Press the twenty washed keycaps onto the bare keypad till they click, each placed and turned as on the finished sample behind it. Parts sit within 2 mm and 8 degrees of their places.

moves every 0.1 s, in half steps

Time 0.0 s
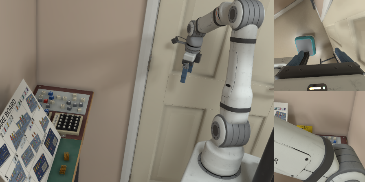C531 R579696612500600500536500593110e599591533

hold
B502500501
B509500505
B517500511
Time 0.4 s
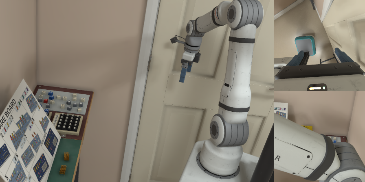C531 R576696613500600500536500593110e597591534

B525501519
B533501526
B540501531
B544501536
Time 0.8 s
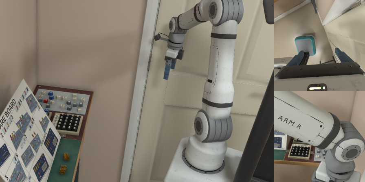C531 R556696616500600500531500595110e583591538

R498500499 B548502539
B550502542
B550503543
R500500500 B549503542
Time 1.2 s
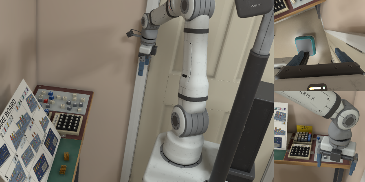C531 R526696617500600500523500597110e560591542

B546504539
B540505535
B534505528
B527506516
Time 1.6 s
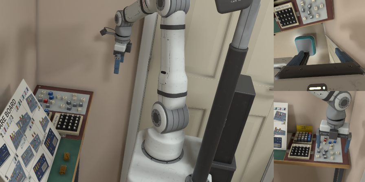C531 R499696615500600500513500599110e539591543

R502500501 B519506505
B510506497
hold
hold
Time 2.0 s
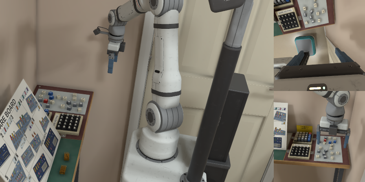C531 R494696615500600500512500599110e533591544

hold
R500500500
hold
hold
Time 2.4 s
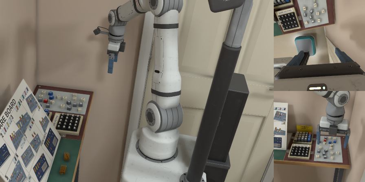C531 R494696615500600500512500599110e533591544

R486508498500500500460 B500500500
R464522494500500500460
R435542488500502500460
R413560484500502500460
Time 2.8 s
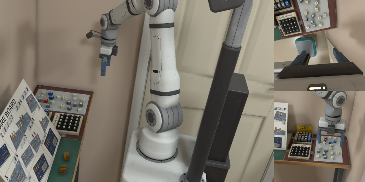C531 R484702613500600500513500599090e529593547

R401570483500502500460
R401574483500502500460
R409572483499502502460
R421564484499500502460
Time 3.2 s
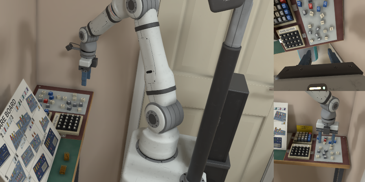C531 R464718609501600500514500599054e514600556

R443548490499500502466
R464530494
R486512498
R496502499
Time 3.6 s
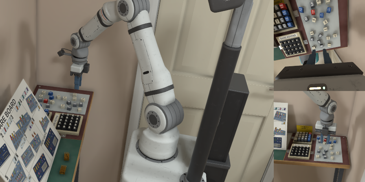C531 R457724608500600499514500599024e507604559

hold
hold
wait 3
R498548506
R496592513
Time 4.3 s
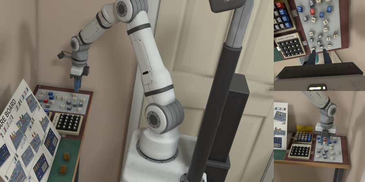C531 R457731609500600499514501599024e505606561

R494580523
R491540531502502501500
R491520533
R488520534
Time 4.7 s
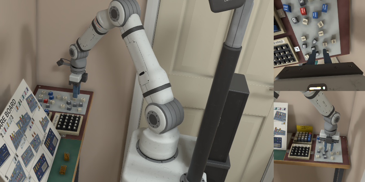C531 R455740616500600500515500599024e500614568

R489520532
R491518526
R495514519
R497512512
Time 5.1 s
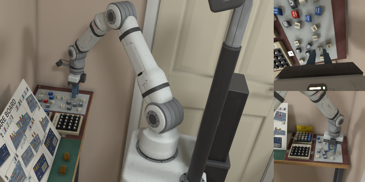C531 R453744621500600500515500599024e498618573

R498506506
hold
R500500500
hold
R500502500
R500512500
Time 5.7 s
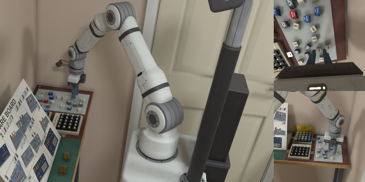C531 R453745621500600500515500599024e497619573

R500522500500502500500
R500522500
R500516500
hold
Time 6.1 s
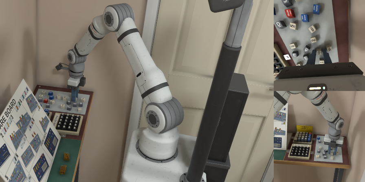C531 R453750621500600500516500599024e496622575

R500502500
R500500500500500500476
hold
hold
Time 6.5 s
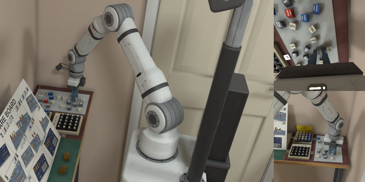C531 R453749621500600500516500599017e496622575

hold
hold
hold
R501484498
R501464496
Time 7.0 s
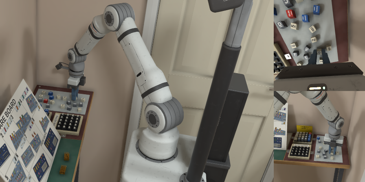C531 R453747621500600500516500599017e496621575

R502450484
R506450464500498500500
R510466434500494500500
R514486406500494500500
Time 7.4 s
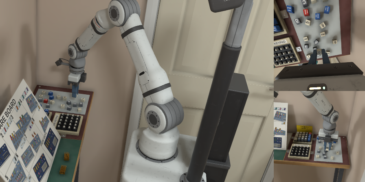C531 R454739610500600501513499599017e500613567

R515498396500494500500
R515500394498492499500
R517500395498492499500
R517500395498494499500
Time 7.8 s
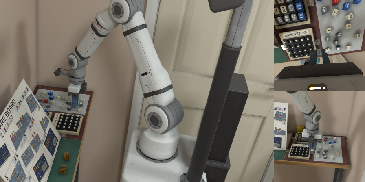C531 R458739587500600501508499600017e502605555

R515500394498494499500
R515500396500492500500
R514500404500492500500
R513500416
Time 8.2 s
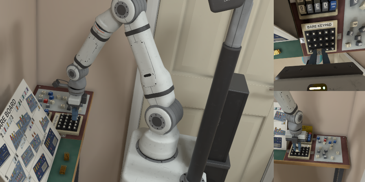C531 R461739565500600501503499600017e503600543

R508506442498496501500
R505510466
R502506484
hold
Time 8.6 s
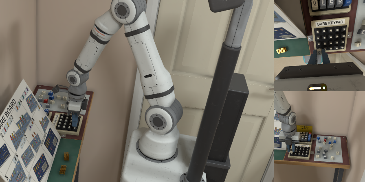C531 R462740558500600500501500600017e503599540

R500500500
hold
hold
hold
hold
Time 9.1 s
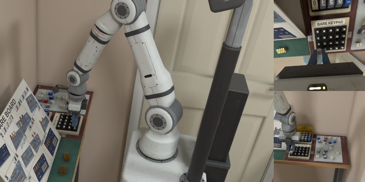C531 R462740559500600500501500600017e503599540

R500508500
R499518502
R499518502
R500516500
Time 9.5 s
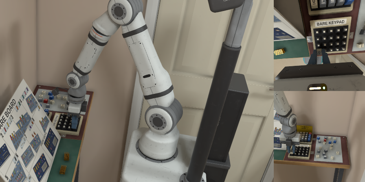C531 R462743559500600500501500600017e501601541

R502516501
R500518500
R500516500
R499516502
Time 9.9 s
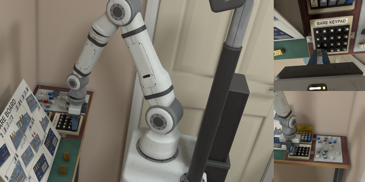C531 R462745559499600500501500600017e499602542

R499508502501502498500
R499500502
R499498502
hold
R499496502
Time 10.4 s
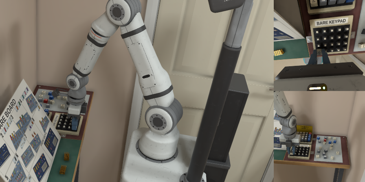C531 R462745559500600500502500600017e499602542

hold
hold
R499496502500500500510
R499496502500500500504
R499488502
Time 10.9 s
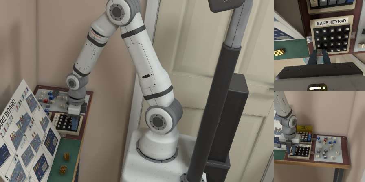C531 R462745558500600499502501600023e499602542

R500474506
R497470510502500501503
R484476520
R466486547
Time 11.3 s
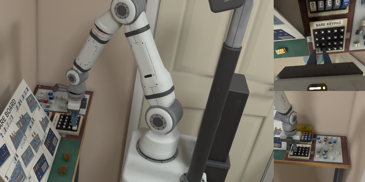C531 R461739561500600500502500600024e503600541

R447494577
R435500592
R431500597500502500500
R431500597
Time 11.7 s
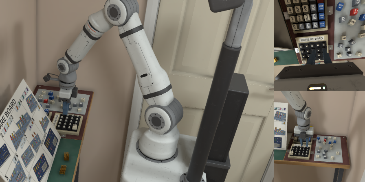C531 R447739579500600500503500600024e497606550

R434500596
R432500595
R431498597502502501500
R431498597
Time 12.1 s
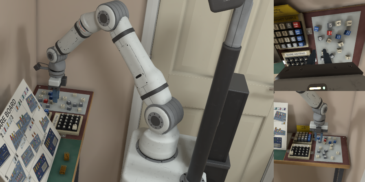C531 R432738601501600500503500600024e489617561

R431500597
R435510592
R441526583
R454532566
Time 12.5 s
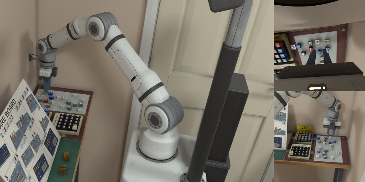C531 R418741621501600500504500600024e481633572

R469528543
R483516522501502502500
hold
R499500502
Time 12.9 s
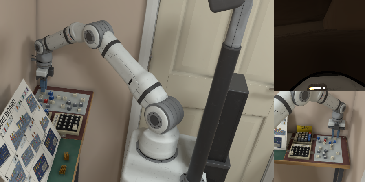C531 R414745627500600500505500600024e478641576

hold
hold
R501510498500496500500
R501520498500494500500
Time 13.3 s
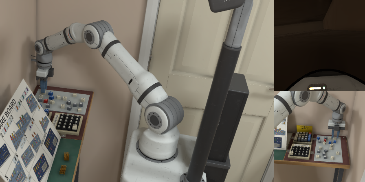C531 R414747627500600500503500600024e478642576

R500522500
R500518500500498500500
R500510500
hold
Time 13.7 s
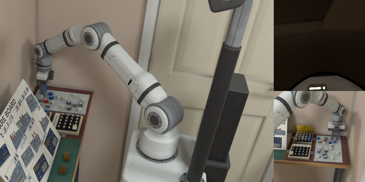C531 R414750627500600500501500600024e477644576

hold
R500500500500500500476
hold
hold
hold
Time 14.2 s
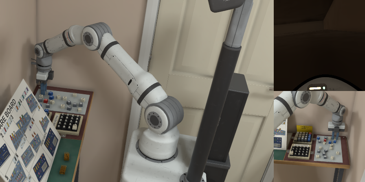C531 R414750627500600500501500600017e477644576

hold
hold
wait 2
R500482500
R503462497500498500500
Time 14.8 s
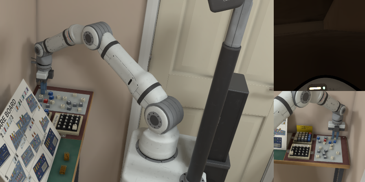C531 R414747627500600500501500600017e477643576

R513448485500488500500
R526450468500474500500
R544466440500454500500
R563486416500434500500
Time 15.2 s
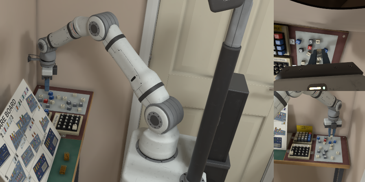C531 R421739617499600500474499597017e482631571

R572496406501426498500
R573498404499424498500
R571500404499424498500
R573500404500424500500
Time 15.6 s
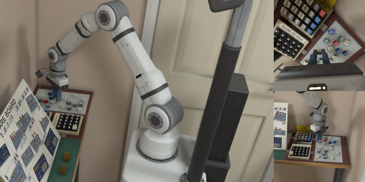C531 R437739596500600501426500567017e490615560

R573500404500424500500
R572500406499426498500
R566500413499430498500
R556500424498440499500
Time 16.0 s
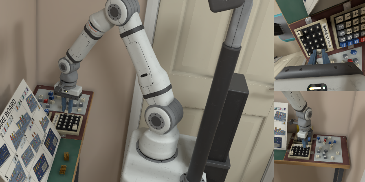C531 R452739576500600500402500519017e498605549

R540506445498458499500
R524512467500474500500
R510510486500486500500
hold
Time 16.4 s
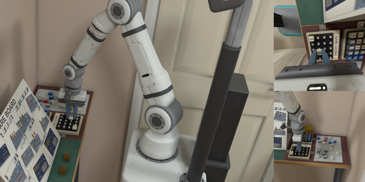C531 R457740570500600500400500501017e500603546

hold
hold
R500508500500502500500
R501518498500504500500
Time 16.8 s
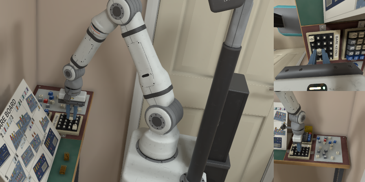C531 R457741570500600500400500502017e500603546

R501518498
R500516500
R500516500
R500516500
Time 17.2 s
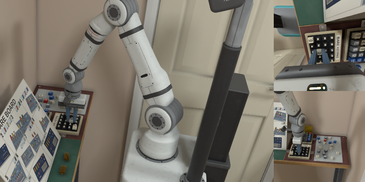C531 R457745570500600500400500503017e497605547

R500516500
R500516500
R500510500
R500500500
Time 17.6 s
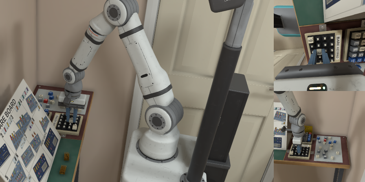C531 R457745570500600500400500503017e497605547

R500498500
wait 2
R500498500500500500510
R500498500500500500504
hold
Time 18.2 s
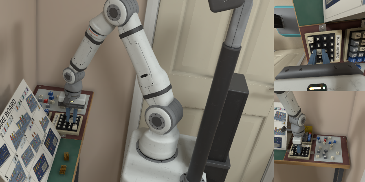C531 R457745570500600500400500503018e497605547

hold
R500490500
R500472500
R494462507500506500506
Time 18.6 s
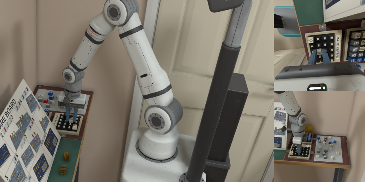C531 R456743570500600500400500503021e499604547

R485468517500516500500
R464488538500534500500
R443496563500554500500
R431498576500566500500
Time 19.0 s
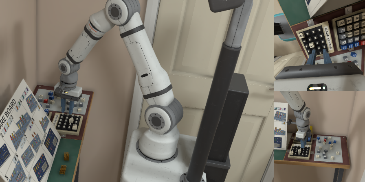C531 R449738578500600500404500528024e497605549

R425500581500570500500
R426500579500570500500
R428500579500572500500
R427500581500572500500
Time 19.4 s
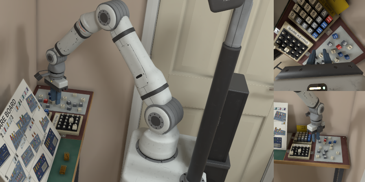C531 R433738596501600500432501573024e489615558

R426500579500570500500
R429510576501566502500
R437524570501562502500
R451530555500550500500
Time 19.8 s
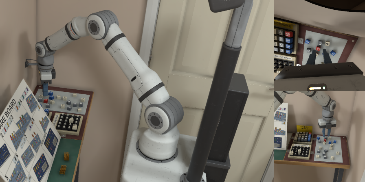C531 R418741612500600500476500597024e480630568

R467526536500532500500
R483516518502516501500
R494506507
hold
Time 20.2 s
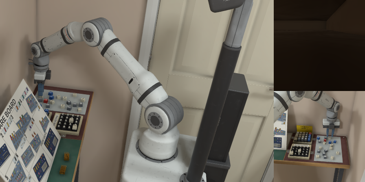C531 R413745618501600500492500600024e477637571

hold
R502512499
R502524499
R500526500
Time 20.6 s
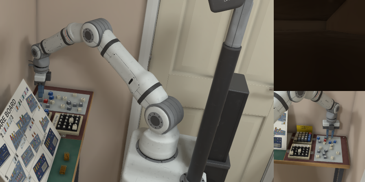C531 R413747617500600500491500600024e476638571

R500518500
R500520500
R500520500500500500476
hold
